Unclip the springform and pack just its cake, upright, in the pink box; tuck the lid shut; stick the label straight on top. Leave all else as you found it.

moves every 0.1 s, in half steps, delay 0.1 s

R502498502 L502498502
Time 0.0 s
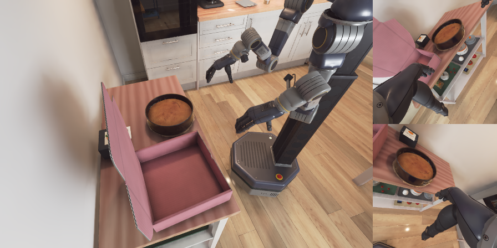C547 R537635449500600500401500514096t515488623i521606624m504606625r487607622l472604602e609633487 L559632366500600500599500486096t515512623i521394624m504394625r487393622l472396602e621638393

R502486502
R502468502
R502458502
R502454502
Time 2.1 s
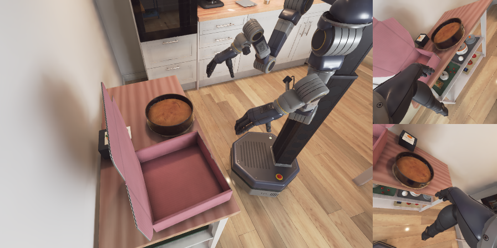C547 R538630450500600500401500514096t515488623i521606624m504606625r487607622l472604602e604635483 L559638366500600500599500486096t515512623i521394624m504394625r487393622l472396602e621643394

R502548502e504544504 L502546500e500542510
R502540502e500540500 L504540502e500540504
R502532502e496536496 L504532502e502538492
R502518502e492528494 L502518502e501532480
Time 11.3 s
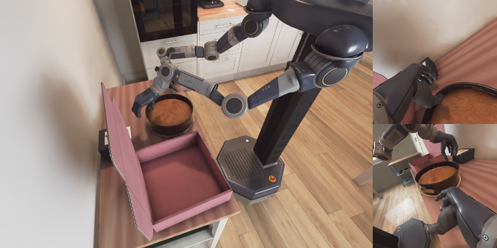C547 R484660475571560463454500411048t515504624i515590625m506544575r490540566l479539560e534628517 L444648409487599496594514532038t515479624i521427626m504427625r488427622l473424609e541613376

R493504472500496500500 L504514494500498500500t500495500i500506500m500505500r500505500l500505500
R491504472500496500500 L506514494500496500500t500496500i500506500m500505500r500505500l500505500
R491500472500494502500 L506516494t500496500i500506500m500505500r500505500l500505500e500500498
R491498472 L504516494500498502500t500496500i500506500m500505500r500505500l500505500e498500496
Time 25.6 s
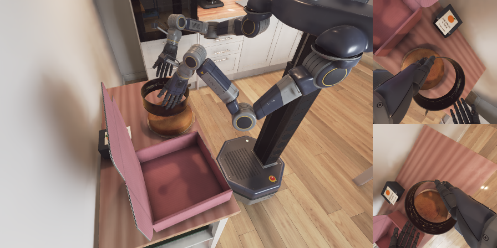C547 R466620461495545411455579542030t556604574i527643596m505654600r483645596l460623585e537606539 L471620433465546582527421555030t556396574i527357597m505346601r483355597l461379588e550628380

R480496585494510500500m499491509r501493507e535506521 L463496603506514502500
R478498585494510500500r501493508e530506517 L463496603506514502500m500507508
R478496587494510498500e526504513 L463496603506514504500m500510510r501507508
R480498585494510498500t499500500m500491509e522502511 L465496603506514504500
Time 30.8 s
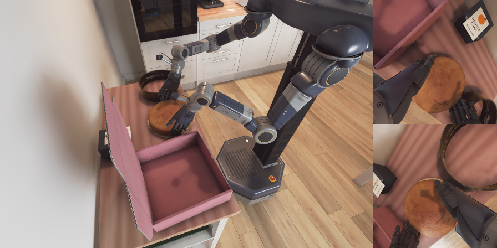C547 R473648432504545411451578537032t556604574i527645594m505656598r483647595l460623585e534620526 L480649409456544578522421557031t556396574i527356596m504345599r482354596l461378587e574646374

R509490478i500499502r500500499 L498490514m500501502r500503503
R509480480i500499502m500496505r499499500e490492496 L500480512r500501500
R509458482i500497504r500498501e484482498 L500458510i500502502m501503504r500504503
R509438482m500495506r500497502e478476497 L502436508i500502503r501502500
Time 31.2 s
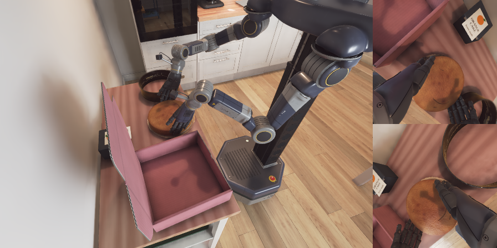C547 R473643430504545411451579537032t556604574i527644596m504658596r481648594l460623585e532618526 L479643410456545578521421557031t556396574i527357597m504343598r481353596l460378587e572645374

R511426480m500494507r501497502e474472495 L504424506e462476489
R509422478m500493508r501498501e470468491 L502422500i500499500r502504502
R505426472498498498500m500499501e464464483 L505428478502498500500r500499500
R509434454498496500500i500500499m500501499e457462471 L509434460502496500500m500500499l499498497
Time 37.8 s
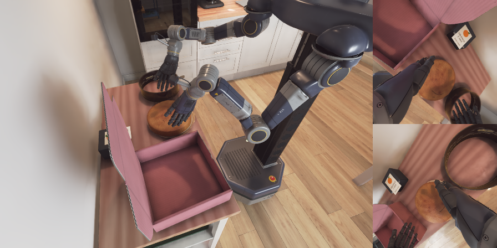C547 R472626436506542410451580535029t556604574i527643596m504653602r483644600l460623585e529610529 L481626402456543579523420556030t556396574i527357597m505347602r482355597l460378587e564639370

hold
R504498498 L504498498
R504500496 L504500496
hold
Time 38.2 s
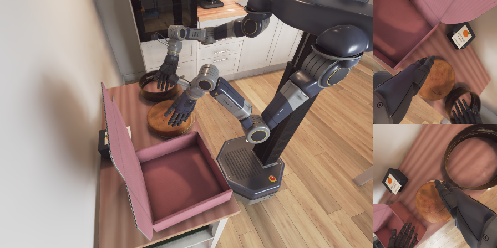C547 R472626435506542410451580535029t556604574i527643596m504653602r483644599l460623585e529610529 L481626402456543579523420556030t556396574i527357597m505347602r482355597l460378587e564639370

hold
hold
R496518502 L498518502
R492542506 L494542506
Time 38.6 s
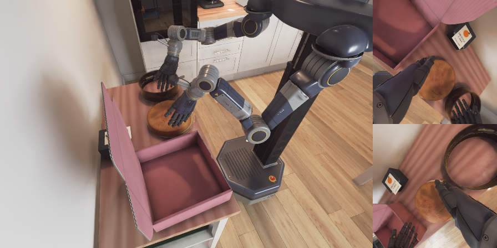C547 R471628436506543410451580535029t556604574i527643596m504653602r483644599l460623585e529611529 L481628402456543579523420556030t556396574i527357597m505347602r482355597l460378587e565640370

R496560504 L494560506
R502570498e518532495 L498568502
R504566494r500502498e516528496 L502566502
R504556494r500503496e514526494 L502558504
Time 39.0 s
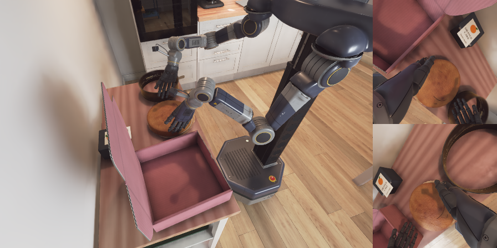C547 R470644435506542409451580534029t556604574i527643596m504653602r483644599l460623585e534618528 L480644403456543579523420555030t556396574i527357597m505347602r482355597l460378587e572645371

R506536488r500502497 L500538510502498500500
R509518482496500500500r500502497 L499520518504500500500
R509506476494500500500r500502497 L495504522504500502500
R511498474496500498500r500501499 L495498524504500502500
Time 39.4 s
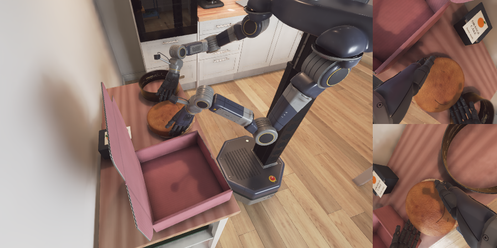C547 R471648433505541409451581533030t556604574i527643596m504655600r483646597l460623585e535622526 L479648407456541580523419554031t556396574i527356597m505345600r482354596l460378587e574646373

R511496472496500498500i500501500r500499500 L495496524506500502500
R511496472494498498500i500500501r500496504 L497496524m500503505
R511488474r499496504 L497488520m500505507r501505506l500500499
R511476476m500495506r499495505 L499476518m499506508l500499499
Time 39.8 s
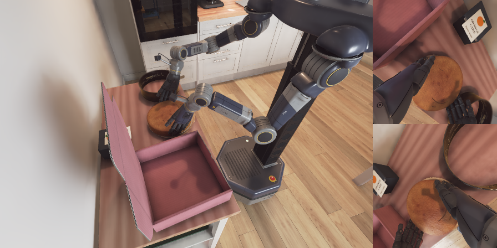C547 R472648430504542409452581535033t556604574i527646593m504658596r482649593l460623585e533621525 L478647409455542579521419555034t556396574i527353593m505342596r482350592l460378586e573646374

R511452476m500495507r500494506e484484496 L500452516i500504505m499507509r500507508l500499498
R515430474490496498500i500497504m501494507r500494506e476474497 L502430516i500505506m500508510
R515416470i500496505m501493508r501493506e470468493 L502418512m500509510
R515414464m502493508e466466487 L504414508508504506500i500506507m500510511r501507508
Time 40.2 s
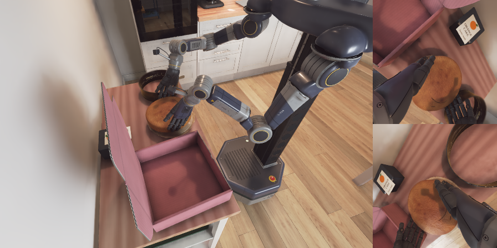C547 R472633428504542409452581535033t556604574i527646593m503658596r482649592l460623585e529615525 L478633408455542579521419555033t556396574i526354594m504343597r482351592l460378586e567642373

R516420444492494498500m502492510r501494505e459466473 L508420488508502506500m501510511r501507508l500499497
R522430419492490498500i500495506m502489512r501493507e451468455 L511430462508500504500i501506507m501509510r501507509l500499497
R527452391490488498500m502488513r501493508e448476437 L516450436508498504500i501506508m501509510r501507508l500499496
R530472373490488498500i500494507m502489512r501492509e450484421 L522470415508498506500i501507508m501509511r501508509l500498495
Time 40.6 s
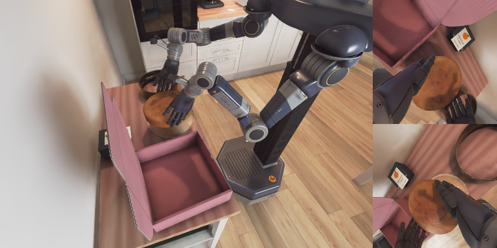C547 R474622413508542410451581533033t556604574i527646594m504657597r482648592l460623585e518606517 L480622394451542577519419556033t556396574i527354595m504343598r482352593l460377586e562637369

R534484361490486498500i500493507m502487514r500492509e453488407 L523484405508498506500m501510511r501510511l500499497
R534488359490486498500i500493508m502487514r500492510e459488399 L525490403508496504500i501508508m501511512l500500501
R534492357490486498500i500491509m502487515e467490395 L523494405506496504500m501511512r501510511l500500501
R536492359490486498500i500492508m502489513r500492510e475488387 L521494405506496506500m501512512r501511511l500501502
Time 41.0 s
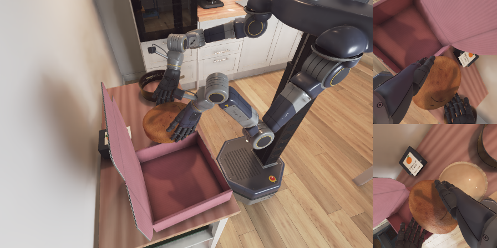C547 R477621389513542410449581531032t556604574i527645595m504656598r483647593l460623585e509601497 L485621372446542573515419557031t556396574i527356596m504345600r483354595l460377584e565638361

R538492359490486498500i500492508m501487514e485488386 L521494403508496506500m501512512r500511511
R538490359490486498500i500492508m501486514r500492509e495488384 L521494403508498506500r500511511
R538490359488486496500i500492508e505488382 L519494405506498506500m500511512r500510511
R540492361488486496500i500492509e515488384 L519498409506496506500m500511512r500510511
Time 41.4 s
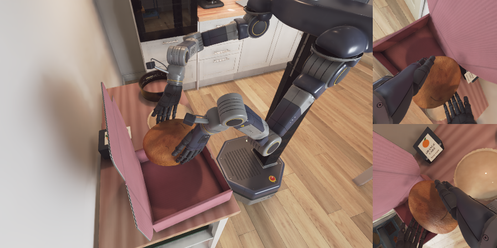C547 R482622359520542412447581527029t556604574i526642597m505654601r483646596l460623585e506596473 L490621343441542569511419558030t556396574i527357598m504346601r483355597l460377585e568636352

R539504377490486496500i500492508r499492509e523494395 L516508424506498506500i501505505
R535516399490488496500m501487512r499492509e528504413 L510522442506500506500i501504505m501512511r500510510
R530534431i501494506r499492509e524518443 L503540472m501512511r500511510
R527552459488494496500e519532471 L496556500508504506500
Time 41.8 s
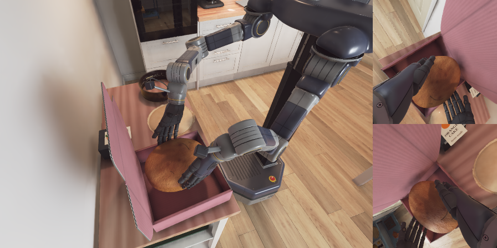C547 R484628343524543413446580525028t556604574i526641599m505652603r483644598l460623585e510595455 L493627329438542567509419558029t556396574i527358598m504347602r482356598l460377585e572637348

R523562475r499493507 L492566516i500504504r500509509
R521560481i501496505m500489511 L493568522506504506500m502511510
R521550481i501496504r498493507 L493558522m502510510
R523538481i501497503 L493544520i500503503r500509508
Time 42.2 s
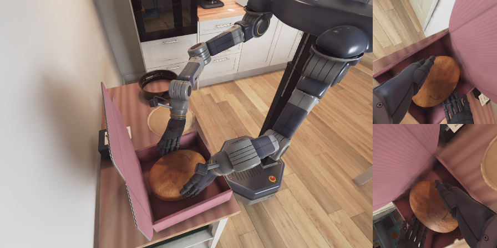C547 R485643342524542413446581524028t556604574i526642599m504653603r482645598l460623585e513603454 L493642329438541567509419558029t556396574i527358599m503347602r482356599l460377585e578642353

R524522483i501496504m501489510 L493528520i500502502m503510510r500508508
R518510487492496496500i502497503 L497516518
R508500506496496500500i502498502m501490510 L506506500502504502500i500501501r500508507
R499496522500496502500r500494506 L514502484496504500500m503509509
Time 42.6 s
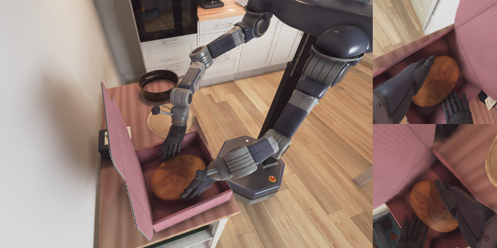C547 R485648342524543413445580524026t556604574i528640601m504650606r481642601l460623585e514605455 L493648328439542567509419558027t556396574i527359600m505350606r482359602l460377585e580644355

R495496520i500502498m501492507 L512498486i500499498r501505505
Ri499503496m501497502r501503497 L506498494500502500500i500497497m500501501r500498498
Ri499503496m501500500r501506494 Lr500494494
Rr501506494 Lm498495495r500492492
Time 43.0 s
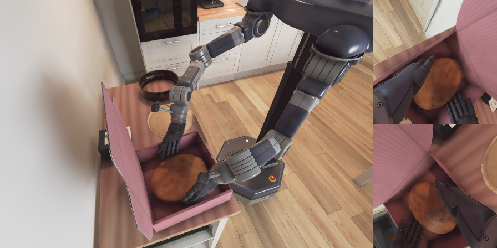C547 R484648344525543413444580523025t556604574i527642597m505645610r482643600l460623585e513606456 L495648326440543567509420560026t556396574i527356597m506355610r482360602l460377585e580643354

R504498502500500500500m500501499 Lm498492492
Rm499502498
Rm499502498 L500496504m499496496
Rm498501499
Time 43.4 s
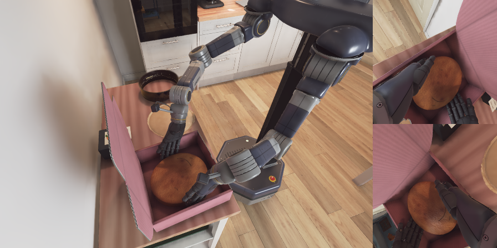C547 R484648344525543413444580524027t555604574i527643597m505649607r483644598l460623585e513606456 L495648326440543567509420560030t556396574i527356597m504347603r482355597l460377585e579643353

Rm499501499r500500499
Rm499502498
Rm499502498
Rm499502497
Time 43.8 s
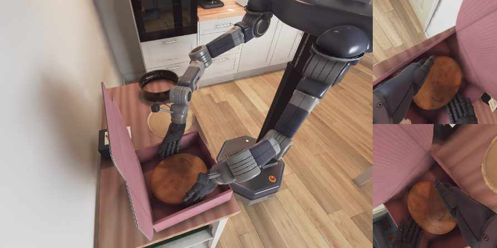C547 R485648344525543413444580523029t555604574i527643597m504652603r483644597l460623585e513606456 L495648326440543567509420560030t556396574i527356597m504346602r482355597l460377585e579643353

R498496506e496494502 L504496502m501500500r500501501
R496494512m500501499 L506494496
R494484516 L508484490
R493474518r500501500 L510472488
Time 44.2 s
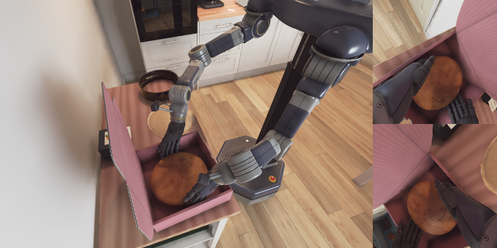C547 R484646346525543413445580523029t555604574i527643597m504653602r483644597l460623585e512605458 L495646325440543567509420559030t556396574i527356597m505346601r482355598l460377585e579643352

R491458518 L510456490
R492442516r499500500 L508436490m500499499
R494426512r499501499 L508420492m501499498e479468465
R498416508 L506414498
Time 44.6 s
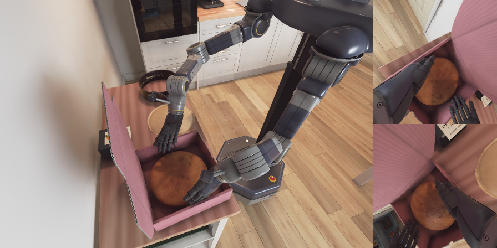C547 R482634348525543413445580523029t555604574i527643597m504653602r482645598l460623585e510600460 L497633323440543567509420559030t556396574i527356597m504346602r482356598l460377585e575638347

R504418504502496506500r500500499e490454496 L502418502498506508500m500501500
R504422504504488514500r501500500e490448496 L498426504497514518500m500500501
R502426506509480524500r501500500 L498436506493524528500
R504432508513474536500 L498444508491532538500
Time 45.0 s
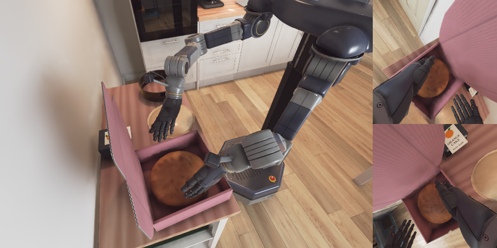C547 R482616349528551419431570521029t555604574i527643597m504653602r483646597l460623585e508589459 L496615323443536574530426560030t556396574i527356597m505346602r482356598l460377585e572633343

R508438508515468544500r500499501 L498448508489536544500m499500500
R508438508517466544500 L498450508489536546500m500501500
R506438508517466544500 L496450508489536546500
R508440508515466546500e500450500 L494450508489534546500
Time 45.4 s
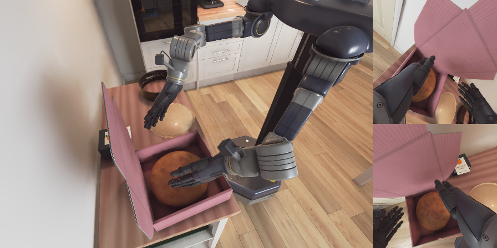C547 R483604351527568432411544509029t555604574i527643597m504653602r483645598l460623585e508579458 L496605325453525585565445552029t556396574i527356597m504349605r482356598l460377585e571632341

R508440510515468546500 L489454518491528542500m500501500e490492498
R508438510515468544500 L481458535495520536500m500501500
R508440510517468544500e506456500 L473464547499512532500m500497495
R508438508517466546500e506452504 L468466555501504528500
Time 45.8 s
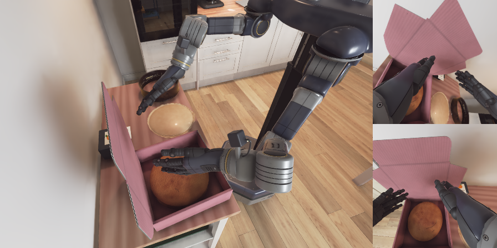C547 R485592353515584448401511488029t555604574i527643597m504653602r482645598l460623585e508568459 L492596331462516591586469541027t556396574i527356597m505352609r482356598l460377585e569632343

R510442510517466546500e506458508 L466470561501500526500
R512440510515468544500 L466470563501500526500
R510442510515468544500 L466472559503498524500
R510442510515466544500 L469474553503498522500
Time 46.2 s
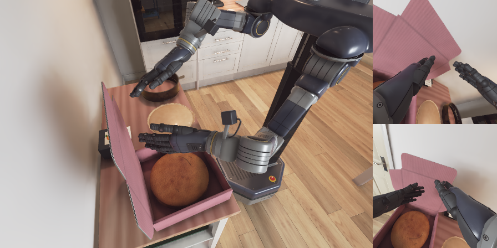C547 R486579355496592461409480463029t555604574i527643597m504653602r482645598l460623585e510559461 L484589344460508591590486541028t556396574i527356597m505350606r482356598l460377585e567635352

R504444506517470542500 L479482539500500516500m500501500
R490446500517474538500e510470498 L493492518m500497496
R468456487517480530500e514476484
R445468474515490520500
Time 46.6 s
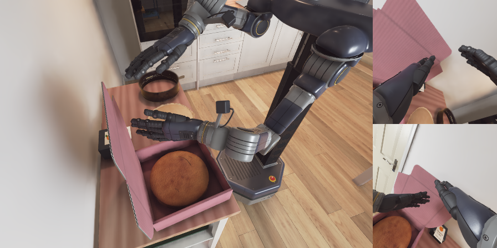C547 R482568354477593471427464442029t555604574i527643597m504653602r482645598l460623585e512553460 L481587349459505591591493541028t556396574i527356597m505351607r482356598l460377585e566636355

R429486466510496512500
R423506464
R429516466500500502500
R439516472
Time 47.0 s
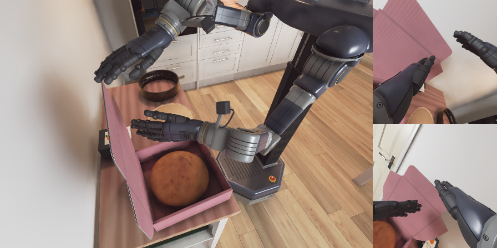C547 R465568346473593476430464438029t555604574i527643597m504653602r482645598l460623585e516556447 L481587349459504591591492541028t556396574i527356597m505350606r482356598l460377585e566636355

R457512481
R482508495
hold
hold
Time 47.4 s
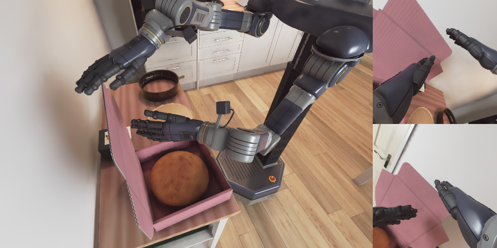C547 R459569343472593476430463439029t555604574i527643597m504653602r482645598l460623585e519558442 L481587349459504591591492541028t556396574i527356597m505350606r482356598l460377585e566636355

hold
hold
hold
R504500506
hold
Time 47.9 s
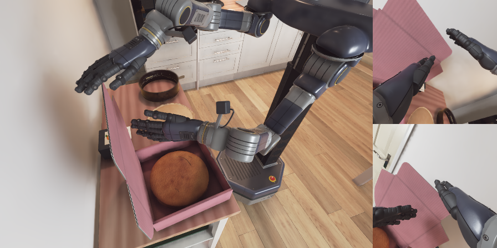C547 R459570344472593476430463439029t555604574i527643597m504653602r482645598l460623585e519558442 L481587349459504591591492541028t556396574i527356597m505350606r482356598l460377585e566636355

R502498506
hold
hold
R504522506 L498498504
R504544508e482514516 L494498504
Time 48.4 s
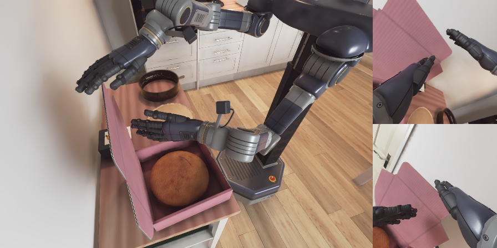C547 R460570344472593475430463439029t555604574i527643597m504653602r482645598l460623585e518559444 L481587349459504591591492541028t556396574i527356597m505350606r482356598l460377585e566636355

R512540512e483510522 L494498504
R526524515e483508526 L496498502
R541512519
R545506521i499499501
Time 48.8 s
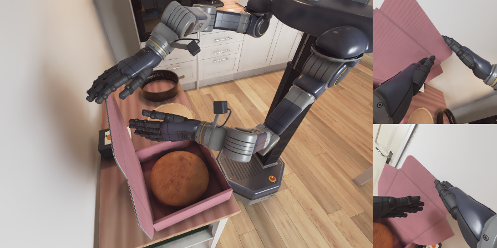C547 R463578346472593475430462439030t555604574i527644595m504653602r482645598l460623585e513560451 L479587349459505591591492541028t556396574i527356597m505350606r482356598l460377585e566636355

R543504521502500498500i499499502
R541506519
R538508517 Lm500496495
R536510517 L500502502
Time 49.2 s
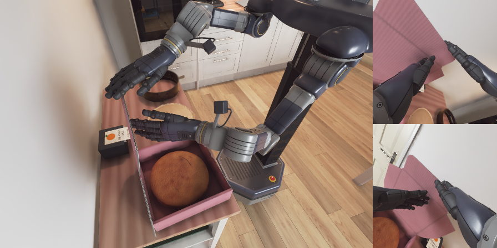C547 R473579349472593475430463439031t555604574i526646594m504653602r482645598l460623585e511559456 L480587349459505591591492541028t556396574i527356597m505351607r482356598l460377585e566636355

R534516517i500497504 L498512500m500495493
R534520515i500496505e494498516 L498528496m499494491
R534526515i501495506 L498546490502500500500m498493490
R532528513 L498556484m497492489
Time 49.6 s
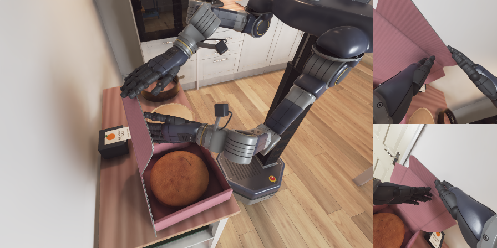C547 R480582352472593475430463439031t555604574i526646594m504653602r482645597l460623584e510559460 L480591348459504591591493541027t556396574i527356597m506352609r482356598l460377585e568638356

R526532511i501495506l501499501 L499560482m497492488
R522534509i501495507 L499558480m496492487
R518540507 L497556482m496492487
R514544506e496512504 L498550488
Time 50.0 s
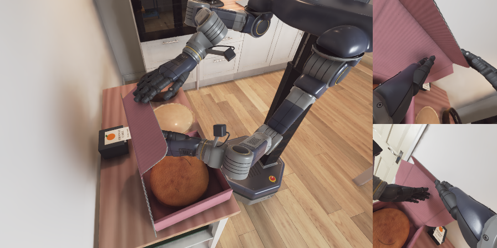C547 R486589355472593475430463439030t555604574i527645596m504653602r482645597l461623585e509562462 L480605344459504591591493541028t556396574i527356597m505350603r482356598l460377585e571641358

R510548506i500494507 L498540492m497490487
R506548504i500493507 L498532496m498493492
R498550500i500493507l499500500 L496522498m498490488
R488552496i500494506 L498514498m498495495
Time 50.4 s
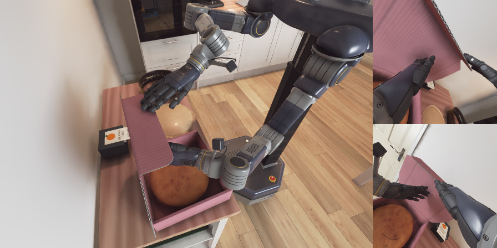C547 R487598355472593475430462439029t555604574i527642599m504655600r482645597l461622585e508566463 L479612343459504591591493541030t556396574i527356597m504346598r482356598l460377585e573642359

R478546491i500497502r500499501 L504508498m498497497
R478536491i500504496m501496504 L516502496m499500501
R508514504i500506494m501496505e500500500 L538496485m501503506
R541492519i500505495m501495506r500498502e500482508 L555490468500500498500m502504507
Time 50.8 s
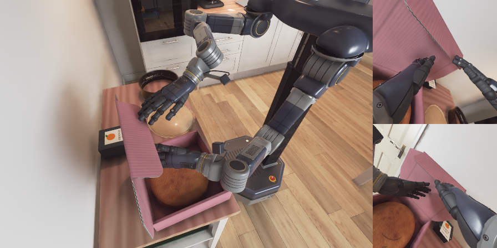C547 R483606354472593475430462439029t555604574i527640601m505655599r482646596l460623585e507569462 L481613342459504591591492541032t556396574i527356597m502342595r482356598l460377585e575643359

R553478533496500494500r500498502 L560482442498500496500
R547480543486502486500i500501499r500500501 L558478418498500492500
R518492558471504471500m499498502r500501499 L551476405500500490500m501501501
R490500568457506457500m499501499e481562613 L547474401500500490500
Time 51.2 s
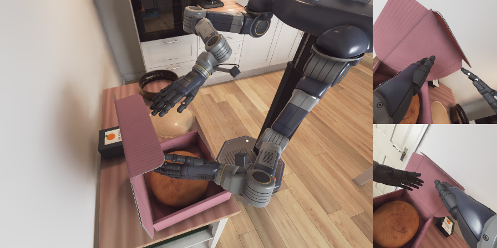C547 R494603362482592464425463445029t556604574i527644597m505651604r482645597l460623585e505570473 L495609323458506591590487542030t556396574i527356597m504346601r482356598l460377585e575639349

R474504575449510451500m499502498r500501498e493582624 L543470403500498490500e497464460
R470504571445512452500r500502497e509596614 L537468409500492488500e502454432
R461494547447522457500m500501499 L516460426500474488500
R451482521451532461500i500500499 L494452442502454488500
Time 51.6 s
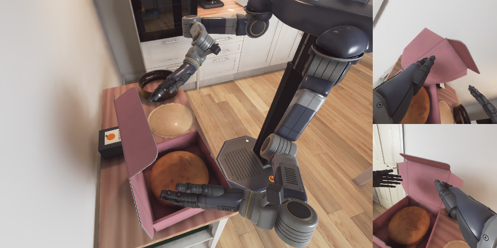C547 R488603375504575434411473464030t556604574i527644597m504653602r483643600l460623585e506590496 L502603305454510588586481547030t556396574i527356597m505346602r482356598l460377585e575630336

R444478504453540461500 L479452455504444488500
R438476494455546463500i500500499r500503497e513568462 L471452461504442488500
R436474488455548465500e510552446 L467452465504446490500
R438472486455548465500e510542436 L459456465502452492500
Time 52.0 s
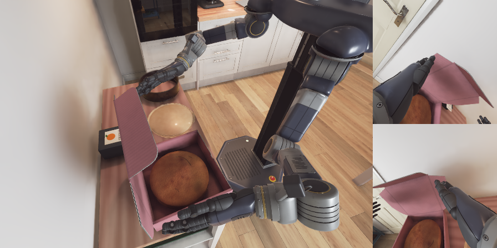C547 R475596374496546411400493501030t556604574i527643596m504653602r483644599l460623585e509606490 L495593293423514562557472577030t556396574i527356597m505346602r482356598l460377585e573630337

R440472486457548465500i500500501r499502497e510532428 L441470472500468496500
R438474484459546467500r499501498e506514426 L421486476500486498500
R429480476469534475500r499500500e502494434 L409496477
R421486466482520485500r500499501e498478440 L409500479
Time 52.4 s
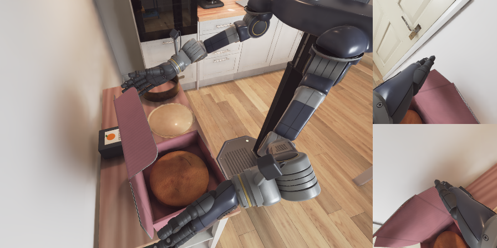C547 R459590370473520406408524532030t556604574i527644597m504653602r482646596l460623585e510609475 L480588285413516546540470587030t556396574i527356597m505346602r482356598l460377585e566622336

R415492462492510494500e494464446 L415500482
R415496460e495456448 L428500486
R421496464 L460498493
R435496470 L488498502
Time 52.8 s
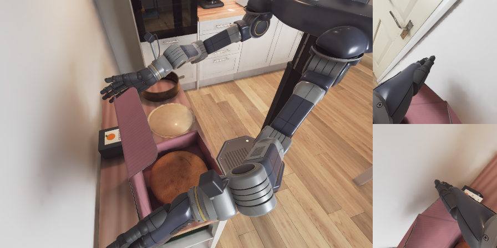C547 R437589359467517407412530536030t556604574i527643597m504653602r482645597l460623585e509600463 L462588281413516546540470586030t556396574i527356597m505346602r482356598l460377585e560613334

R464494485 L502500504
hold
R502496504
R502498504498500500500
